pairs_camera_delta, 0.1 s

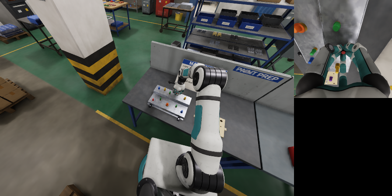R 300 -47 987, 1 60 80, 98 -18 12, 12, tips 0 -12 147, 13 -4 147, 9 12 147, -8 12 146, -12 -4 148. Base. Camera 866, 0 -59 -81

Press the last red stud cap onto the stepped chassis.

position x=+2 y=-13 z=-22 rotation rx=+0.7 ry=+0.2 rz=+0.2 grip=-1 thumb thumb_x=+0 thumb_y=+1 thumb_z=-1 index index_x=+0 index_y=+0 index_z=+0 middle middle_x=+0 middle_y=+0 middle_z=-1 ring ring_x=+1 ring_y=-1 ring_z=-1 little little_x=-1 little_y=+0 little_z=-1 | base forward=+0 left=+0 turn_left=+0.0
